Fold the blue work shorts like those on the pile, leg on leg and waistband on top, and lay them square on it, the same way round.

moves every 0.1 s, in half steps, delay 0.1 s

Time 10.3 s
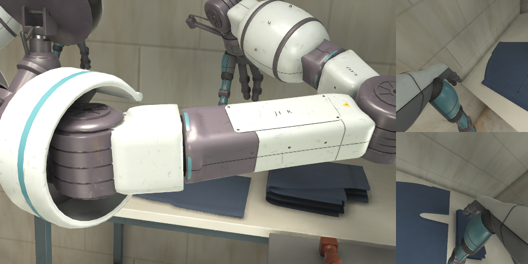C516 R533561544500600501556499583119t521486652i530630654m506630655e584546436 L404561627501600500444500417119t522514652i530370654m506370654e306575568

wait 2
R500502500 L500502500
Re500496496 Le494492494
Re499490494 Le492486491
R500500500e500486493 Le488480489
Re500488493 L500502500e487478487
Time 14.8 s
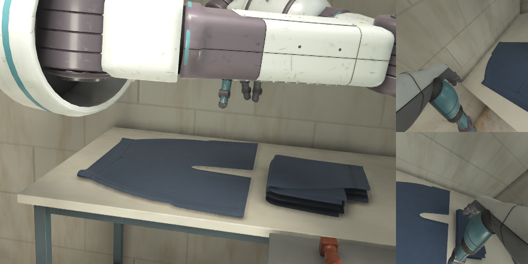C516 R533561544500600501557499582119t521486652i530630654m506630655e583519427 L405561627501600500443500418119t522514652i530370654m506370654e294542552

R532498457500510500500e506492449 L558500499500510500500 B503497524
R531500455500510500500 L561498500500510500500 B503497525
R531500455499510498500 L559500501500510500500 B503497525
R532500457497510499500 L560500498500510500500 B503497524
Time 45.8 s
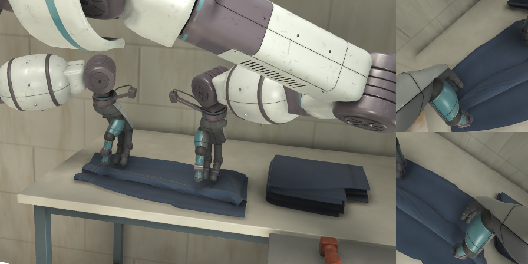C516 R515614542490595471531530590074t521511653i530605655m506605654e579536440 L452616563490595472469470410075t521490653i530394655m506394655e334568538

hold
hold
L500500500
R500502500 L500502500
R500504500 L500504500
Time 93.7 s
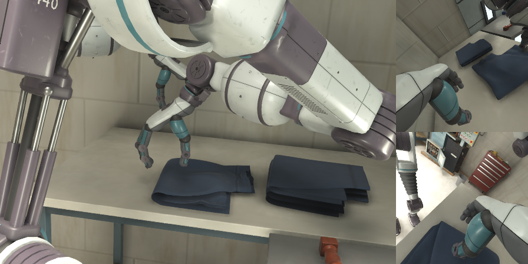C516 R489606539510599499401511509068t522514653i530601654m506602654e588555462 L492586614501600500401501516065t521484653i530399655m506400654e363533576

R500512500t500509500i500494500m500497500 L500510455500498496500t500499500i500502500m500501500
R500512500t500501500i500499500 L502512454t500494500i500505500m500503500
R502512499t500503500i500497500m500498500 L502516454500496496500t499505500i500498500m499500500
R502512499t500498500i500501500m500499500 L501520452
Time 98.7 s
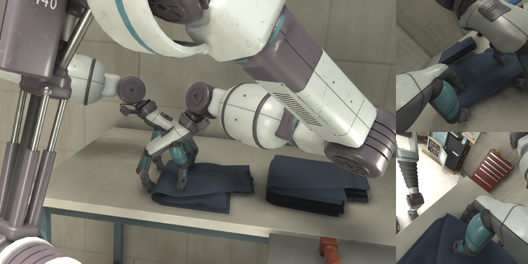C516 R490622539509600499401509508056t521519653i530596655m506595654e584562458 L493623579511599499401511509055t521480653i530405655m506404654e353545565

R509506499t500504500i500495500m500495500 L504504500t500496500i500505500m500505500
R509506499t500504500i500495500m500495500 L504506500i500504500m500505500
R509506499t500504500i500495500m500495500 L504506500t500496500i500505500m500505500
R509506499500500496500t500504500i500495500m500495500 L504508500499500498500t500496500i500505500m500505500
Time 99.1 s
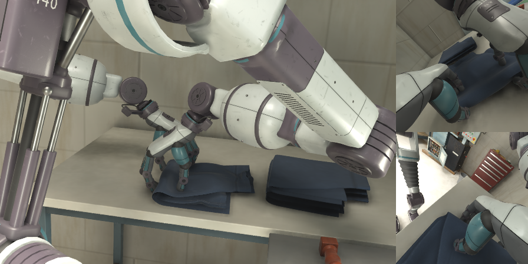C516 R491623539510600499401510508046t521524653i530591655m506589654e585562457 L494623579511599499401511509047t521477653i530409655m506409654e354546565

R509508499t500504500i500495500m500495500 L506508501i500505500m500505500
R507508500500500496500t500504500i500495500m500495500 L504508500499500498500t500495500i500505500m500505500
R510508501500500496500t500504500i500495500m500495500 L507508500500500496500i500505500m500505500
R512508500500500496500t500504500i500495500m500495500 Lt500495500i500506500m500505500
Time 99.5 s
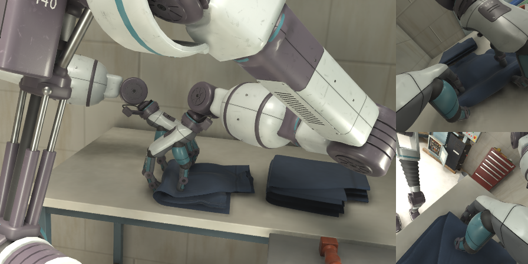C516 R492622539512599499401512508038t521527653i530588655m506584655e585561457 L495623579512599499401512509042t521476653i530414655m506414654e354547565

R512508500500500496500t500504500i500495500m500494500 L507508500500500496500t500494500i500506500m500505500
R510508501499500494500t500504500i500494500m500494500 Li500506500m500505500
R510508501t500505500i500494500m500494499 L507508500500500496500t500493500i500507500m500505500
R510508501500500496500t500505500i500494500m500493499 L507508500t500493500i500507500m500505500
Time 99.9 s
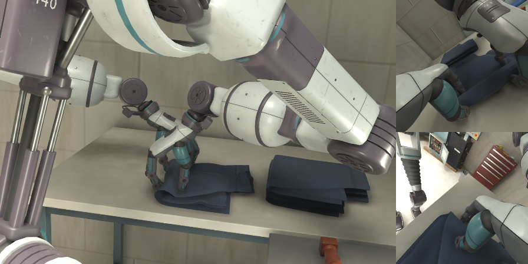C516 R493622539514599499401514508030t521531653i530583655m506580655e586560458 L496623579515599499401515509034t521474654i530419655m505419655e354547565

R512508500500500496500t500505500i500494500m500493499 L507508500500500496500t500493500i500508500m500506500
R511508498500500496500t500505500i500493500 L507508500500500496500t500492499i500509499m500506500
R509508499500500496500t500506499i500493499m500493499 Lt500491499i500509499m500506500
Rt500506499i500493499m500493499 Lt500496499i500505499m500506500
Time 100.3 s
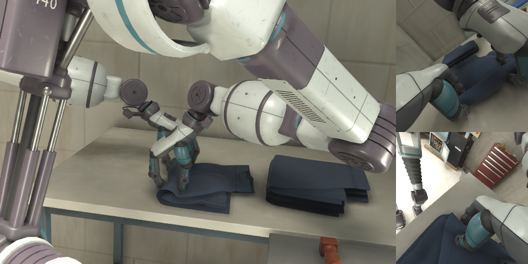C516 R494622539516599499402516508021t521535654i530577655m506575655e586560458 L498622578517599499402517509026t522472654i530426656m505424655e355548564

Rt500506499i500492499m500493499 Lt500496499m500507499
Rt500501500m500498499 Lt500489498i500509497m501504498
Ri500493500 Lt501475494i500517494m501507496
Rt501508498i500494498m501494498 L498508501t503462488i499525490m501511494
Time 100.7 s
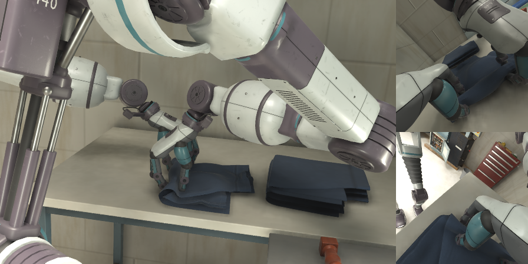C516 R495622539517599499402517508017t521535654i530573655m505573656e586559459 L498622578518598499402518509023t522471654i530428655m506427655e355548564

Rt502523494i500486494m501489496 Lt504460486i499526489m501512495
Rt504535488i499478490m501485494
Rt504537486i499477490m501485493 L499510503i501524489m500509496
R502508499i499478490 Lt503466487i503524490m500509497
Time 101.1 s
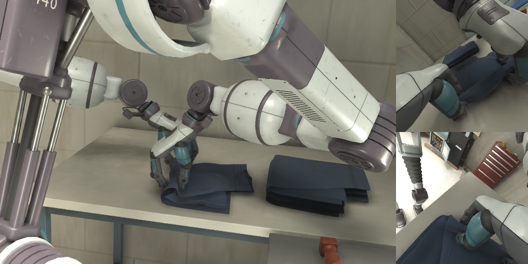C516 R495622539517598499402517508010t521539653i529569654m506570655e586559459 L498622578518598499402518509007t523460652i525433654m507433652e354548564

Rt504535486i500478490m501485493
Rt504535486 Lt501467487i501525489
Lt501466487i498526489m501510496
Rt504536485i500477490m500485493 Li498526488
L498510501498500501500t500465486i498527488m500511495
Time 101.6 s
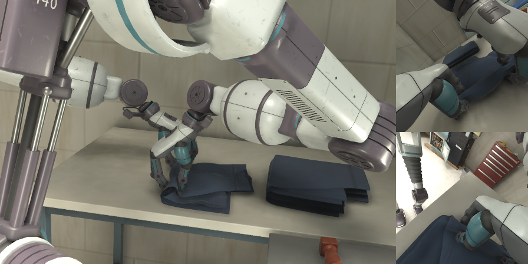C516 R495622539518598499402518508009t522540653i529568654m506570655e586559459 L498622578518598499402518509007t525460652i531433655m506433653e355548564

R502504499 L498506501i498527488
R503498498t504537485m502485493 L498500501t501464486m500511495
R505492497497502499500 L501494502i499528487
R505486497 L502488503500498500500t501463485
